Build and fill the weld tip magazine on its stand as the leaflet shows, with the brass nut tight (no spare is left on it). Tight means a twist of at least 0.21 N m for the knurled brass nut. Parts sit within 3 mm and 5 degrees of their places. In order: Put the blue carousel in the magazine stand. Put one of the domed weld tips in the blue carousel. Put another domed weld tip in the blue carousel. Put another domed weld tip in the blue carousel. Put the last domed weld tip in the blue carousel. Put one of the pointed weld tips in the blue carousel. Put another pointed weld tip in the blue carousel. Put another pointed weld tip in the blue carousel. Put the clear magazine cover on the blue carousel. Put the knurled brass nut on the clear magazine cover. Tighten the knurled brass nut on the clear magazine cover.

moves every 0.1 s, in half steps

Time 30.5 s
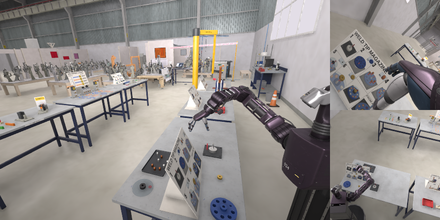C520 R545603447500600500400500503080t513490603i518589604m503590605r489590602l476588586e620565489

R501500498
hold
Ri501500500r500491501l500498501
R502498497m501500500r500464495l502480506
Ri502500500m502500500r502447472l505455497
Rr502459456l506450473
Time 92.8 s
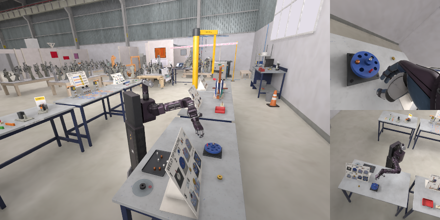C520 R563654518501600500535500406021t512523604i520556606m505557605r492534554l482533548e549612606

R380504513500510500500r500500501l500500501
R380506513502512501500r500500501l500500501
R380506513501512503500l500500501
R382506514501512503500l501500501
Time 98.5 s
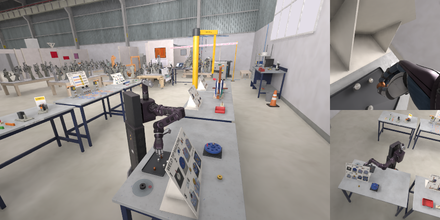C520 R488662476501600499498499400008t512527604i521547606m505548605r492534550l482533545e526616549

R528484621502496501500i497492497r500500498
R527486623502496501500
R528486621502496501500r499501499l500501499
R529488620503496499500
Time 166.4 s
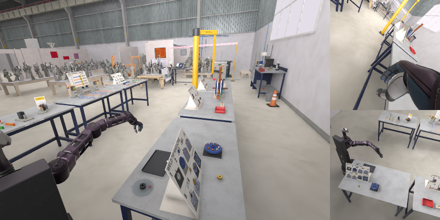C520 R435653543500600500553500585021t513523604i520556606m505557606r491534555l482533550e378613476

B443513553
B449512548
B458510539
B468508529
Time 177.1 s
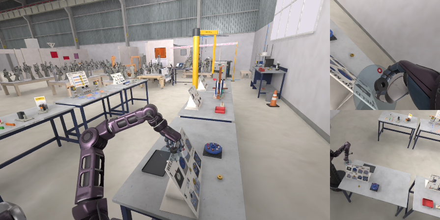C520 R509600398500600500597500475029t513517604i520559605m505559606r492535547l482535543e422581392

B426512534
B426512534
B426512534
B426512534
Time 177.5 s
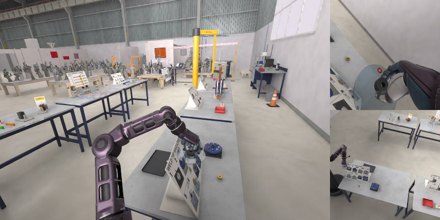C520 R527600392500600500599500485029t513517604i520559605m505559606r492535547l482535543e442581377

B427512533
B428512533
B429512533
B430511533
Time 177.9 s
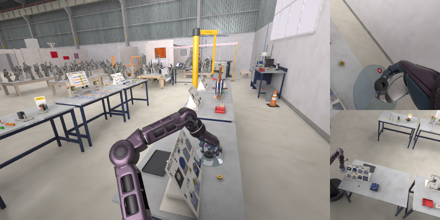C520 R545600388500600500600500495029t513517604i520559605m505559606r492535547l482535543e462581365

B432511531
B434511530
B436511529
B439510528
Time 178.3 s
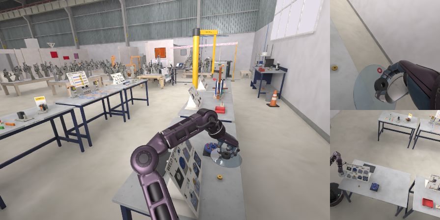C520 R562600386500600500600500503029t513517604i520559605m505559606r492535547l482535543e481581355

B442510527
B445509526
B450509524
Rt500516496r500501500 B452508522
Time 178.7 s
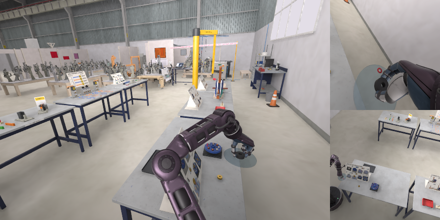C520 R576600385500600500599500511029t513517604i520559605m505559606r492535547l482535543e498581349

B457508520
B460507518
B465506516
B470505514
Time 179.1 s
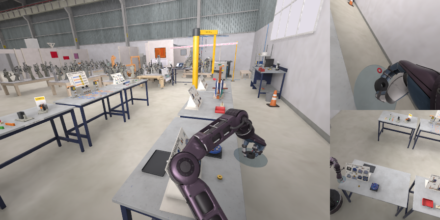C520 R586600386500600500599500516029t512517604i520559605m505559606r492536547l482535543e511581345

B475505512
B479504510
B483503507
B489502505
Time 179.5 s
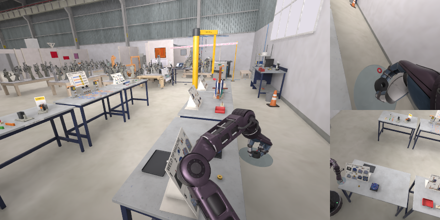C520 R591600386500600500598500519029t512517604i520559605m505559606r492536547l482535543e518581343

B494501503
B496500502
B490499504
B480498510
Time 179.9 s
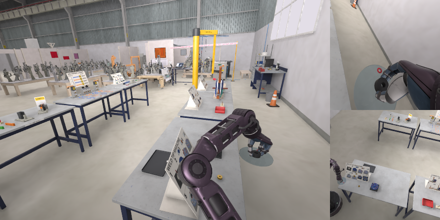C520 R592600387500600500598500520029t512517604i520559605m505559606r492536547l482535543e520581343

B467497516
B457495520
B448494524
B442493528
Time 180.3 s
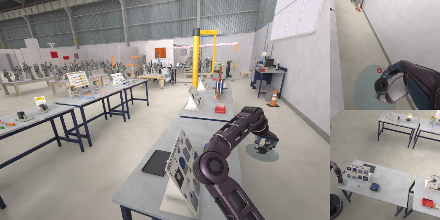C520 R601600392500600500597500525029t512517604i520559605m505559606r492536547l482535543e531581345

B438492530
B437492530
B438492529
Rt502516496 B440493528
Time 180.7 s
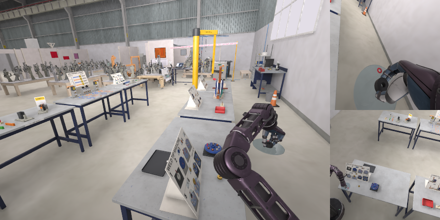C520 R616600404500600500594500534029t512517604i520559605m505559606r492536547l482535543e549581349

B446493526
B454494523
B463495518
B474497512
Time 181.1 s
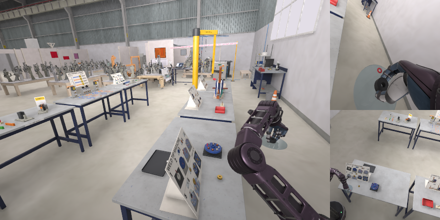C520 R624600412500600500592500540029t513517604i520559605m505559606r492536547l482535543e562581353

B486499507
hold
hold
hold
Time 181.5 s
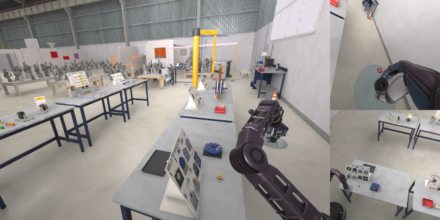C520 R625600413500600500591500541029t513517604i520559605m505559606r492536547l482535543e564581354

hold
hold
hold
hold
hold
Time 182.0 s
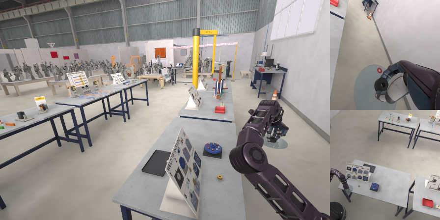C520 R625600413500600500591500541029t513517604i520559605m505559606r492536547l482535543e564581354

B497499501
B492496504
B486493508
B480491511
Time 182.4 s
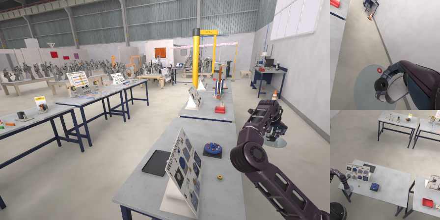C520 R626600416500600500591500542029t513517604i520559605m505559606r492536547l482535543e566581356

B475489513
B470486516
B464483519
B459481521
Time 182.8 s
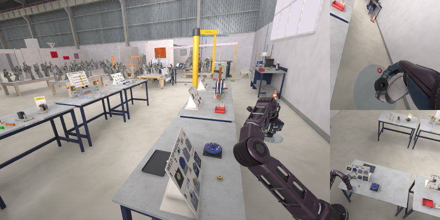C520 R629600426500600500588500547029t513517604i520559605m505559606r492536547l482535543e571581363

B455478523
B450476526
B447474529
B443473530
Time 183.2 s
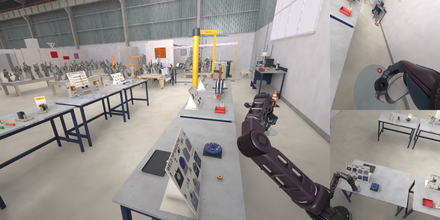C520 R633600443500600500584500553029t513517604i520559605m505559606r492536547l482535543e580581375

B441471531
B438470533
B437469534
B434467535
